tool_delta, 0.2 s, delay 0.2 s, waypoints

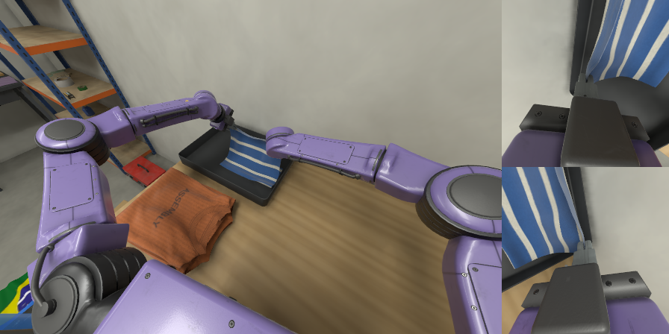R 115 428 512, 16 63 76, 35 -75 56, 2. L -82 434 639, 34 77 54, -40 64 -65, 2. Base. Head 22 48. Camera 1406, 0 74 67, 100 0 0

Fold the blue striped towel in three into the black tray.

R494494524505500501502 L499499523501499499501 B500500500 E499500
